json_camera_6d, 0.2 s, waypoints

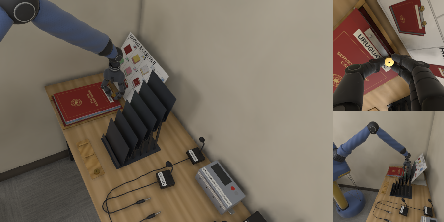R -294 -94 1322, -19 66 73, 98 21 6, 16, tips 0 -21 177, 15 17 178, -15 18 178. Base. Camera 1014, 18 -66 -73
{"arm": {"position": [-0.294, -0.094, 1.322], "rotation": [0.110, -0.720, 0.685, 0.977, 0.207, 0.060], "gripper": 0.016, "thumb": [0.000, -0.021, 0.177], "index": [0.015, 0.017, 0.178], "middle": [-0.015, 0.018, 0.178]}, "base": [0.000, 0.000, 0.000]}

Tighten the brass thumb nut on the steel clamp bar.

{"arm": {"position": [-0.294, -0.094, 1.323], "rotation": [0.542, -0.545, 0.640, 0.819, 0.512, -0.258], "gripper": 0.000, "thumb": [0.000, -0.007, 0.171], "index": [0.015, 0.009, 0.175], "middle": [-0.015, 0.009, 0.175]}, "base": [0.000, 0.000, 0.000]}
